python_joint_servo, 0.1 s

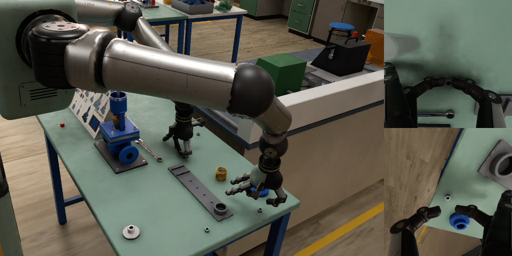R joints 89 48 -125 82 -45 4 5, 585 -360 50, 14 10 -98, -51 86 1, 24, tips 0 -22 129, 23 101 130, 0 20 131, -23 103 129. L joints 83 1 -127 69 -53 5 -114, 542 29 1, 1 2 -100, -10 -99 -2, 10, tips 0 16 129, 23 -101 131, 0 -12 131, -23 -101 131. Torso joints 783. Base. Camera -104 -906 778, 51 70 -50, 83 -56 7
right.servo_j([1.559, 0.845, -2.182, 1.423, -0.778, 0.073, 0.085])
right.gripper.move(0.024)
right.move_thumb(0.000, -0.022, 0.129)
right.move_index(0.023, 0.101, 0.130)
right.move_middle(0.000, 0.020, 0.131)
right.move_ring(-0.023, 0.103, 0.129)
left.servo_j([1.457, 0.020, -2.224, 1.205, -0.932, 0.093, -1.983])
left.gripper.move(0.010)
left.move_thumb(0.000, 0.016, 0.129)
left.move_index(0.023, -0.101, 0.131)
left.move_middle(0.000, -0.012, 0.131)
left.move_ring(-0.023, -0.101, 0.131)
torso.move(0.783)
base.move(0.000, 0.000, 0.000)

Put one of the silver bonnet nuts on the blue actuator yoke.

right.move_thumb(0.000, -0.023, 0.129)
right.move_index(0.023, 0.103, 0.129)
right.move_middle(0.000, 0.020, 0.130)
right.move_ring(-0.023, 0.102, 0.129)
left.servo_j([1.457, 0.022, -2.223, 1.209, -0.933, 0.091, -1.982])
left.gripper.move(0.000)
left.move_thumb(0.000, 0.014, 0.127)
left.move_index(0.023, -0.096, 0.135)
left.move_middle(0.000, -0.007, 0.127)
left.move_ring(-0.023, -0.096, 0.135)
